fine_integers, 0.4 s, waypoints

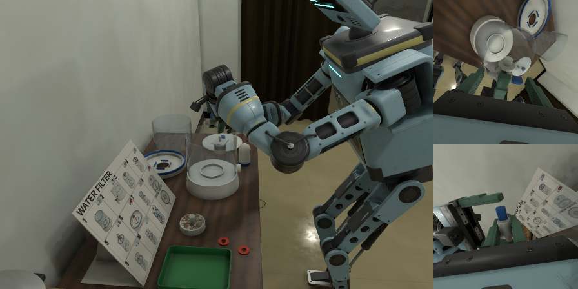R 572 90 332, 81 58 11, 37 -35 -86, 22. L 565 82 338, 11 -51 -85, 46 -74 50, 88. Base. Camera 450 1092 761, 10 -88 -46, -100 -10 -3
57241,8971,33184,-15416,3282,-11867,2243,56483,8237,33783,25112,6548,-240,8771,0,0,0

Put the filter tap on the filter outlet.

57219,8994,33192,-15421,3286,-11870,49,56196,9815,36381,25115,6547,-241,8770,3,2,0
